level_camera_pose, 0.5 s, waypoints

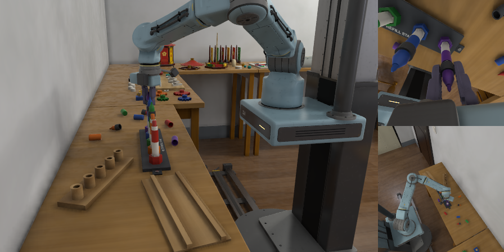R -122 244 1024, 0 100 1, -77 0 64, 20. Base. Camera 361, 0 30 95, 100 0 0
R470561506500600501423500564020 B500500500

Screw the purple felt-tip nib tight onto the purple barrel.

R468561505501600500487500599000
